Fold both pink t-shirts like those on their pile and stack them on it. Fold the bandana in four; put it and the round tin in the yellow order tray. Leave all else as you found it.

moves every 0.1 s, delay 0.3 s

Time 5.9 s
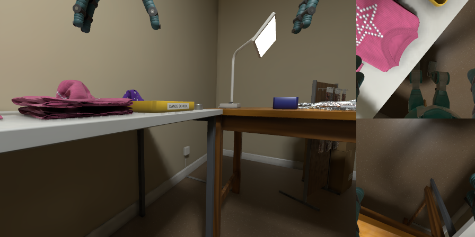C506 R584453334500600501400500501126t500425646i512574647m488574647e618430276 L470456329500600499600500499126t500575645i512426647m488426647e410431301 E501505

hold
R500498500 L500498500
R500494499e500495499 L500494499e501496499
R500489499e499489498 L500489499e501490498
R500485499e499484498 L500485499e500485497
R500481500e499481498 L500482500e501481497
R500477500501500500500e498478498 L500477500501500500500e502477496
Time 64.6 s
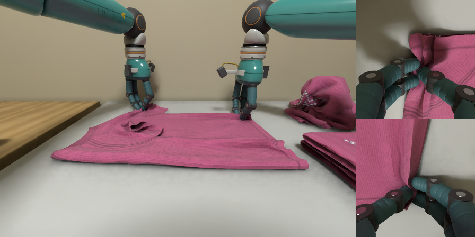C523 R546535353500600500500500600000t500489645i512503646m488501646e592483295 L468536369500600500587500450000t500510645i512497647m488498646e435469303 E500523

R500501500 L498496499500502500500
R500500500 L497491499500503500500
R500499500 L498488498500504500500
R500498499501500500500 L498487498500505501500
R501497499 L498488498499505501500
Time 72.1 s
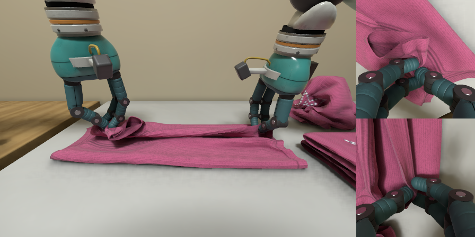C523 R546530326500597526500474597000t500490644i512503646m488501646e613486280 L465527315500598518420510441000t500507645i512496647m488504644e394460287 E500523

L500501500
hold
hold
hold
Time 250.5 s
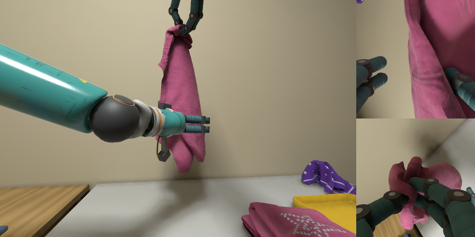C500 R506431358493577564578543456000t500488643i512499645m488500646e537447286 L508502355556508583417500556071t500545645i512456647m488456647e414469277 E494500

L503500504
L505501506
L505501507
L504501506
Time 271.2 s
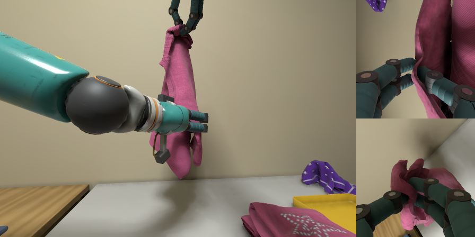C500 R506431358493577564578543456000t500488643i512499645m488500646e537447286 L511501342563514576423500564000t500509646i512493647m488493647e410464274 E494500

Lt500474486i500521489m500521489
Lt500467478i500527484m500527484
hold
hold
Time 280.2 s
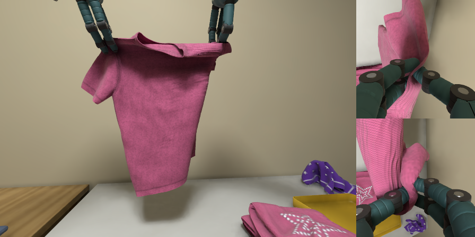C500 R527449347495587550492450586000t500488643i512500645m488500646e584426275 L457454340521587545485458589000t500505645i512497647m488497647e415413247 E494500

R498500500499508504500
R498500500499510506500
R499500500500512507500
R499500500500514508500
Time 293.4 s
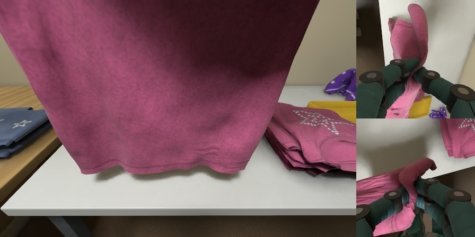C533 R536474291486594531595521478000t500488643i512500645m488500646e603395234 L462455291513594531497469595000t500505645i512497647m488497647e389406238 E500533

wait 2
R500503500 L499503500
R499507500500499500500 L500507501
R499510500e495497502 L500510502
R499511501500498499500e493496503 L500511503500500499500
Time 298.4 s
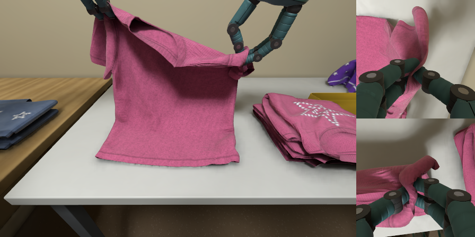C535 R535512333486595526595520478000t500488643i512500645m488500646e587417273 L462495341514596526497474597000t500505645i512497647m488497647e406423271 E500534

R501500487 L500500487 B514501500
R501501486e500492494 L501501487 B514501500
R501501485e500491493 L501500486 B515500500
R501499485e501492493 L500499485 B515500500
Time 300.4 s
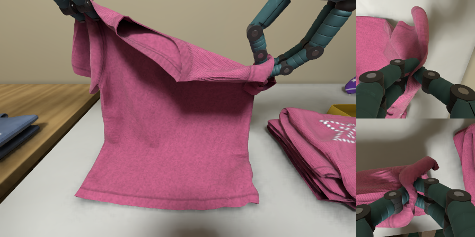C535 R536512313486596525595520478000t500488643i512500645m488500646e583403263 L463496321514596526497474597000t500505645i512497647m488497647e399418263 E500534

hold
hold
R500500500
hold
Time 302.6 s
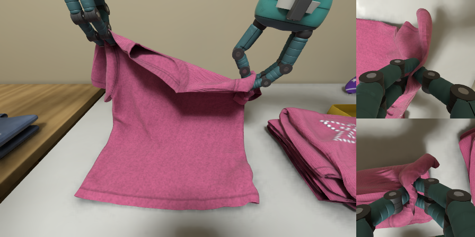C535 R536522323486598513595517472000t500488643i512500645m488500646e585417274 L463507333514598513499487599000t500505645i512497647m488497647e406427273 E500534

R500501500
hold
hold
hold
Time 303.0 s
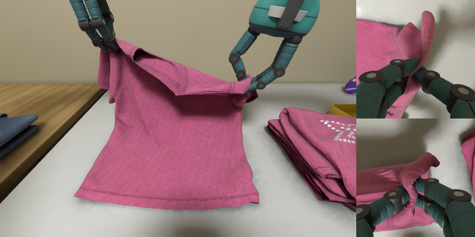C535 R536524325486598510594516471000t500488643i512500645m488500646e584421276 L463509336514598510499490599000t500505645i512497647m488497647e408431276 E500534

B502500500
L500500500 B512501500
B525502500
B533502499
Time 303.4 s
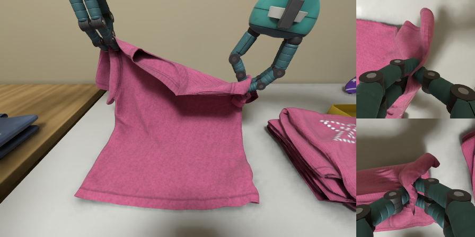C535 R536524325486598510594516471000t500488643i512500645m488500646e584421276 L463509336514598511498489599000t500505645i512497647m488497647e408431276 E500534

L499504505 B530502499
B516501500
hold
hold
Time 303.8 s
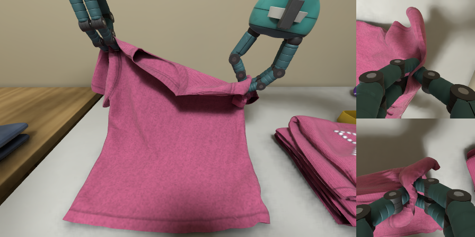C535 R536524325486599510594516471000t500488643i512500645m488500646e584420274 L463509336514598511498490599000t500505645i512497647m488497647e408430274 E500534

hold
hold
R500503504499500500500
hold
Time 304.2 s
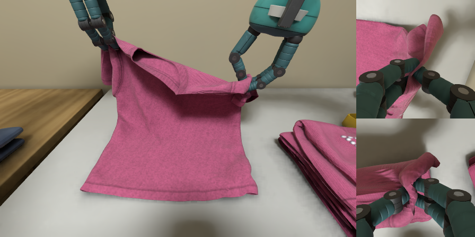C535 R536523325486598511594517471000t500488643i512500645m488500646e584421277 L463509336514598511498489599000t500505645i512497647m488497647e408431277 E500534

R500498498
hold
hold
R500500501
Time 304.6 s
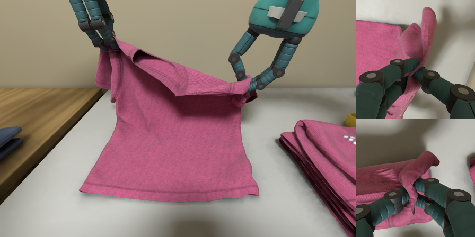C535 R536524325486598510594516471000t500488643i512500645m488500646e584421276 L463509336514598511498489599000t500505645i512497647m488497647e408431276 E500534

R500502500 L500502500
R500511499499500500500e512517507 L500511500499500500500e494516507
R500523498497500500500e525536515 L500524500497500500500e486534514
R501531499497500500500e531549518 L499533500e481546518
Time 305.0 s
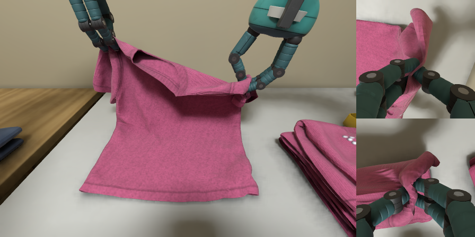C535 R536524325486599510594516471000t500488643i512500645m488500646e584421276 L463509336514598511498489599000t500505645i512497647m488497647e408431276 E500534

R500526501e532551514 L500527502e480547514
R499518501e526543508 L500518501e483543510
R500515500502500500500e511524506 L500514498501500500500e486540508
R500513501e498505503 L500511499501500500500e487540507
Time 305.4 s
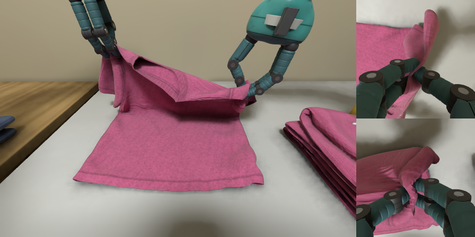C535 R536526324486599506594515470000t500488643i512500645m488500646e592425282 L463512336514599507499493600000t500505645i512497647m488497647e404434282 E500534

R500507502502500500500e495498500 L499506501502500500500e490538506
R500499502e497495497 L499499500e493527502
R500496500 L500496499e498511501
hold
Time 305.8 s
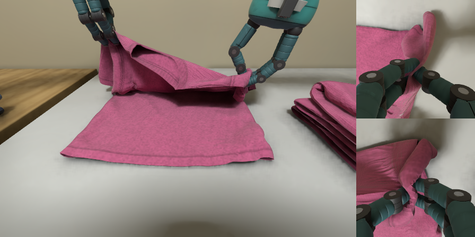C535 R535520327486599509594516471000t500488643i512500645m488500646e598424287 L463505338514599509499491600000t500505645i512497647m488497647e397440287 E500534

hold
hold
hold
hold
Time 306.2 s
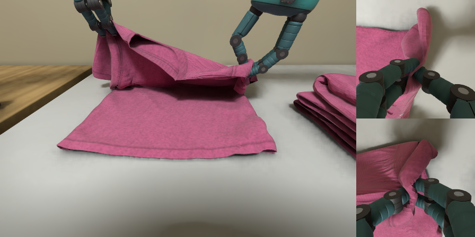C535 R535517327486598510594517471000t500488643i512500645m488500646e597421287 L463502338514598511499489599000t500505645i512497647m488497647e395445288 E500534

hold
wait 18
R501500502500501500500 L500500504
R501499505 L500500507
R501499508499502500500 L501501510
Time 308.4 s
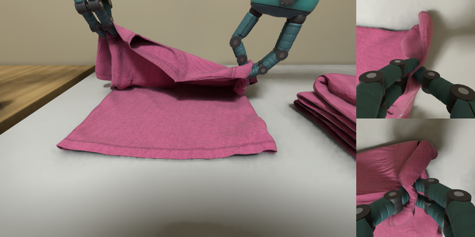C535 R535517327486599510594516471000t500488643i512500645m488500646e597421287 L463503338514598510499490599000t500505645i512497647m488497647e395445288 E500534

R501499509499503500500 L500501513499499500500
R501499511499504500500 L500502516
R501499513498504500500 L501503518
R501499515498504500500 L501504520499500500500
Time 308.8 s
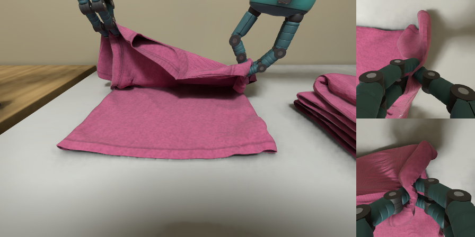C535 R536517329486599510593516468000t500488643i512500645m488500646e597422287 L463503342514599510499490599000t500505645i512497647m488497647e397446289 E500534

R501500516499505501500 L500505521
R501500516499505501500 L500506521499500500500
R500500516498505500500 L500507520
R500500516498505500500 L500507520
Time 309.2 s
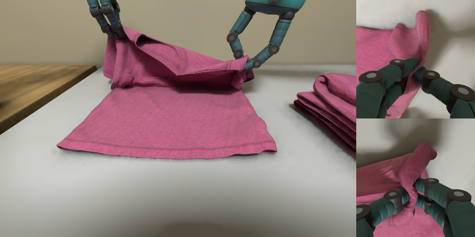C535 R536516335486599508591516462000t500488643i512500645m488500646e595423289 L463504350514599508498492600000t500505645i512497647m488497647e401448293 E500534

R501501516499505500500 L500508519500500500500
R501502515500504500500 L500510518
R500505514500504500500e491504506 L500512518
R500508514500504501500 L500513517
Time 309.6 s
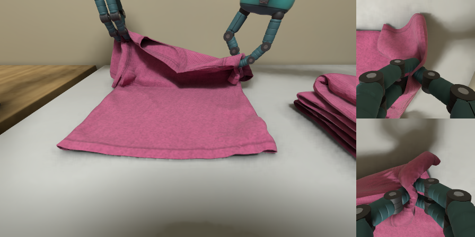C535 R536516342486599507588515455000t500488643i512500645m488500646e593426292 L463507359514599508498493600000t500505645i512497647m488497647e408450296 E500534

R500509515500504501500 L500515516501499501500
R500510514500505500500 L500516516
R500511513501505500500 L500517516501500500500
R500510513 L499517516
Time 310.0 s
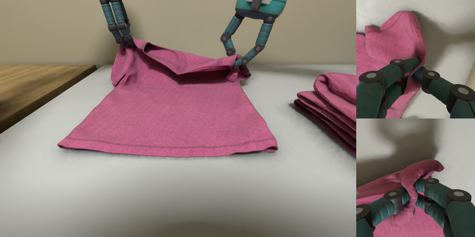C535 R536519349486599507585516449000t500488643i512500645m488500646e590428294 L463512367514599508498493600000t500505645i512497647m488497647e414453299 E500534

R500510513501502500500 L499516514501500500500
R500509512 L500516513
R500509510 L500515511501500501500
R500507509501500500500 L500513510
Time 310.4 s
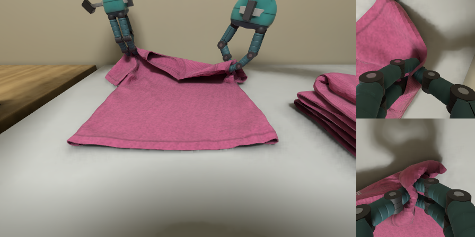C535 R536523355486599508582516445000t500488643i512500645m488500646e587433297 L463519373514599508498492600000t500505645i512497647m488497647e421458302 E500534

R500506507 L500510508502499500500
R500505505 L500508506
R500503504 L500506504
R500502503 L501504502
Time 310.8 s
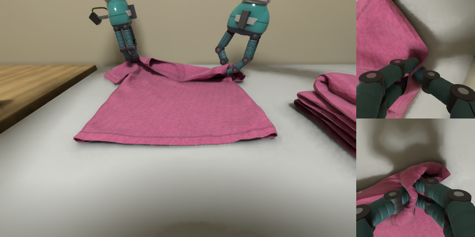C535 R536526359486599510582517445000t500488643i512500645m488500646e584437299 L463526378514599510498491600000t500505645i512497647m488497647e429461303 E500534

hold
R500500500
hold
hold
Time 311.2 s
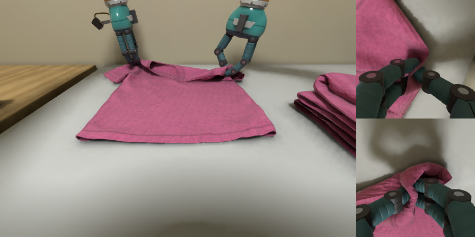C535 R536528361486599510582517445000t500488643i512500645m488500646e583439300 L463528380514598511497489599000t500505645i512497647m488497647e431463303 E500534

hold
R500500500501500500500t500520490i500486492m500484490 Lt500475484i500520489m500520488
Rt500502498i500506499m500505498 Lt500495494i500501496m500501496
Rt500481502i500527502m500525501 Lt500520500i500479500m500480500
Rt500473503i500533502m500530501 Lt500526501i500477500m500474500
Rt500470502i500529501m500529501 Lt500530501i500471501m500471500
Rt500485501i500519500m500521500 Lt500516500i500483500m500482500
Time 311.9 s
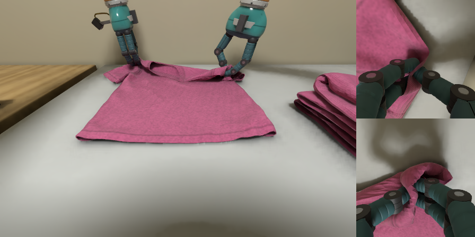C535 R536528361486598511582517445000t500488643i512501645m488501646e583439300 L463528380514598511497489599000t500506645i512496646m488496647e431463303 E500534

Rt500496500m500511500 Lt500506500i500491500m500492500
L500500500i500498500
hold
hold
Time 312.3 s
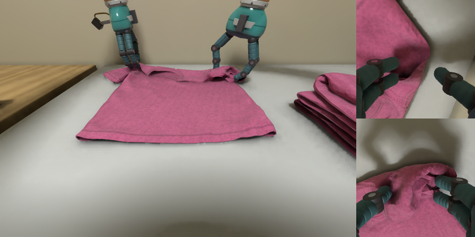C535 R536528361486599511582517445057t500460645i512534647m488533647e583439300 L463528380514598511497489599048t500534645i512469647m488468647e431463303 E500534

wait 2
R500497500500499500500 L500495500
R500493500500497499500 L500489500500498501500
R500488500500494498500 L500483499500497501500
R500484500500492498500 L501479498499496501500
R500481500501491497500e497488498 L500476497499494501500
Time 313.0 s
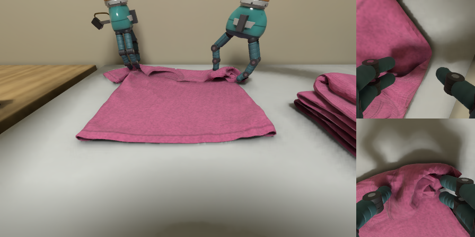C535 R536527361486599510582517445060t500461645i512538646m488537647e583438300 L463527380514598511497489599051t500534646i512467647m488466647e431463303 E500534

R500480500501490497500e496487498 L501475496499494502500
R499479499501489497500 L500476493499494502500
R500478499500489496500 L501476490500494502500
R499478496500489496500 L501477486500494502500
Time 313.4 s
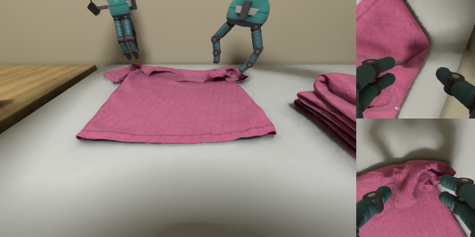C535 R536521361489599510588515454060t500461645i512538646m488537647e583435299 L463519379511599511491490599051t500534646i512467647m488466647e429458303 E500534

R499478493501489496500 L501477483499493502500
R499478489501489497500 L501479480499493502500
R499479486500489497500 L501480477499494501500
R499479483500489496500 L501482474499494501500
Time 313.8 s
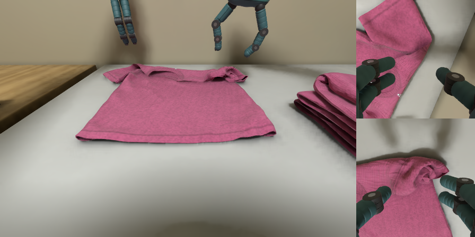C535 R536512360493599509595510470060t500461645i512538646m488537647e582430298 L464508375507599512482490598051t500534646i512467647m488466647e425451302 E500534

R498479481501489496500 L501483472499494502500
R499481482501491497500e505483490 L501485473499495502500
R499484483500492498500e505485490 L502488475499496501500
R499487486500494498500 L501492480499496501500
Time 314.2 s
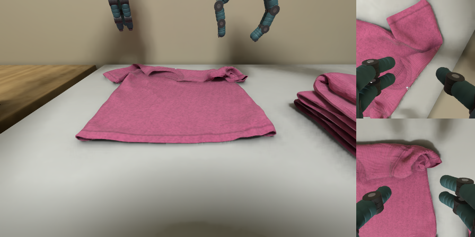C535 R536502354496599509599505486060t500461645i512538646m488537647e585424294 L464499365504599511473490596051t500534646i512467647m488466647e417445299 E500534

R499492490499495498500 L500496485
R499495495 L500497492500499500500
hold
L501500500
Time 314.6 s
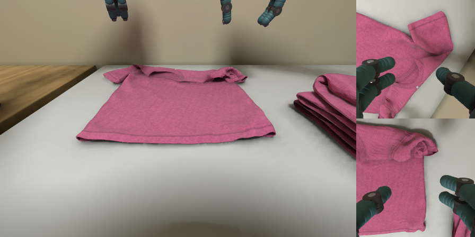C535 R535495346499599511600501499060t500461645i512538646m488537647e587418290 L464495354500599510466490594051t500534646i512467647m488466647e411441296 E500534

hold
hold
hold
R499502494500498500500t500508500i500492500m500491500 L500502494499501500500t500491500i500508500m500509500
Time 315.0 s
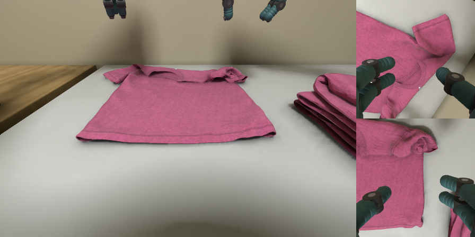C535 R535494345500600510600500501060t500461645i512538646m488537647e587417290 L465494352500599511465490593051t500534646i512467647m488466647e410441296 E500534

R498506488500495500500t500512500i500488500m500488500 L500505487t500488500i500512500m500512500
R497509482499492500500t500512500i500488500m500488500 L500508480499502500500t500491500i500508500m500508500e489500495
R496512477498490500500t500512500i500488500m500489500 L501511475498503500500t500492498i500507499m500507499e488499494
R495515473498488500500t500507499i500494499m500494499 L502514470497504500500t500497500i500503500m500503500
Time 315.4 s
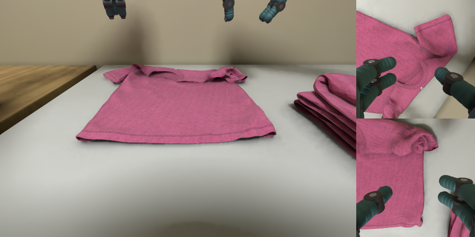C535 R535495343499600510600500503053t500464646i512535647m488534647e588417289 L465494350500600510466491594043t500530646i512470647m488470647e410441295 E500534

R495518470497487500500t500503500i500498500m500497500 L501517467497505500500t500492497i500506498m500507498
R495519470497486499500t500506498i500495499m500494499 L501519466497505500500t500483494i500513496m500513496
R494520470497486499500t500516494i500488496m500488496e501502501 L502520466497504500500t500498500i500502500m500502500
R495521471497486500500t500503500i500498500m500498500e500504502 L502522467496504500500t500506503i500497502m500497502
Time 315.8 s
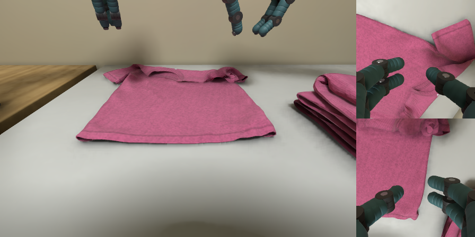C535 R533501333498600507598500519029t500477645i512523646m488522646e591417288 L465500338500600507471494595026t500521645i512478646m488478646e404441293 E500534

R495522472497486500500t500496502m500503501e501506503 L502522468496505500500
R495523474497485500500e498508505 L501524469497505501500m500496501
R494522474497485500500 L502524471497505500500
R494524475497486500500 L502527471497505500500t500501500
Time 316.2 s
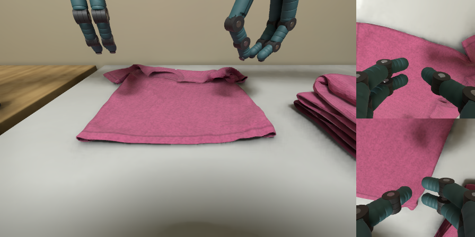C535 R531510320499600503592500540014t500485643i512517645m488516645e592419289 L466509323501600502477498597019t500518645i512482646m488482646e399444291 E500534

R495524477497486500500 L502526473497504500500
R496523480497487500500 L502526476497504500500
R496521483498489500500 L502524480497504500500
R497516487499492500500 L501518484498503500500
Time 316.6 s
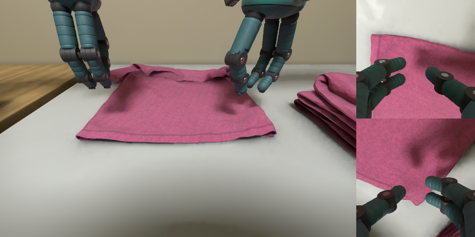C535 R528519309499600498581502559024t500479645i512520646m488520646e590422291 L467519310500600498485502599024t500521646i512480647m488479647e397449290 E500534

R498511491499494500500 L501513489499502500500e502504501
R499506495 L500507494
hold
hold
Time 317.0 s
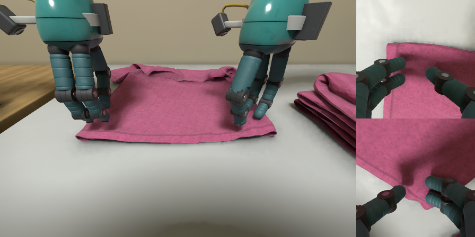C535 R527528302500600496571503570024t500479645i512520646m488520646e588427294 L468528302500600495490505599024t500521646i512480647m488479647e397454290 E500534

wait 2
R500501500 L501501501
hold
R500501500 L500501500
R500501500 L500501499
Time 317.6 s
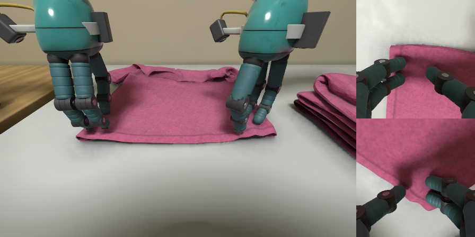C535 R527529301500600495570504571024t500479645i512520646m488520646e587428295 L468530301500600495490505599024t500521646i512480647m488479647e397455290 E500534

L500502499
R500501500
R500501500 L500501500
R500501500
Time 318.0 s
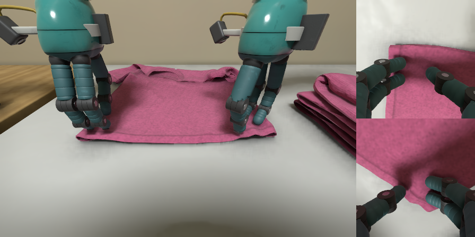C535 R527529301500600495570504571024t500479645i512520646m488520646e587428295 L468530301500600495490505599024t500521646i512480647m488479647e397455290 E500534

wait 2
L500501500
R500502500 L500502500
R500503500 L500504500
R500504500 L500504500
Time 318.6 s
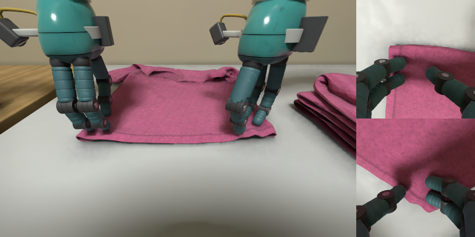C535 R527530301500600495570504571024t500479645i512520646m488520646e587429295 L468531301500600495490505599024t500521646i512480647m488479647e397455291 E500534

R500504500 L500504500
R500503499 L500503500
R500502500 L500502500
Ri500501501 L500502500
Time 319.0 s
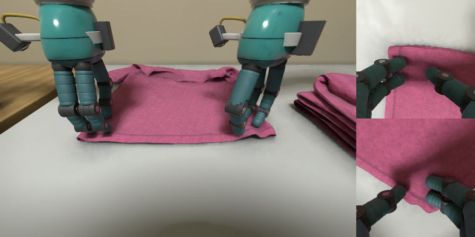C535 R527531301500600495570504571024t500479645i512520646m488520646e587429296 L468532300500600494490506599024t500521646i512480647m488479647e397456291 E500534

hold
Lt500501500
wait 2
R500501498 L499501499
R499501496i500502501m500501500 L499501496
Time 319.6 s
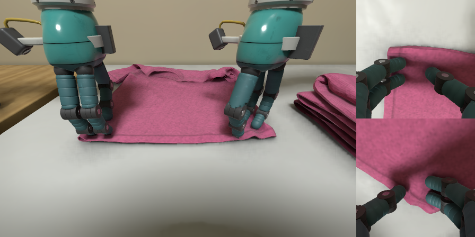C535 R527532301500600495570503571024t500479645i512520646m488520646e586430296 L468533301500600495490505599024t500521645i512480647m488479647e397457291 E500534

R499501493 L499501493t500501501
R499501490 L499501490
R499501487 L498501487
R499501485i500501501 L498501485
R499501484 L497501484
